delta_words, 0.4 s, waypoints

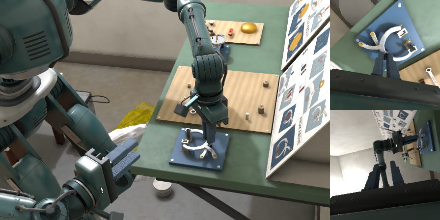R -116 647 662, 64 -1 77, 0 100 1, 25. L 51 813 869, 0 100 -1, -42 1 91, 9. Base. Camera 1641, -5 64 77, 100 8 0

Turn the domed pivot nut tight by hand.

R right 0 L right 0 cw 51 tipright 1 close 3 B500500500
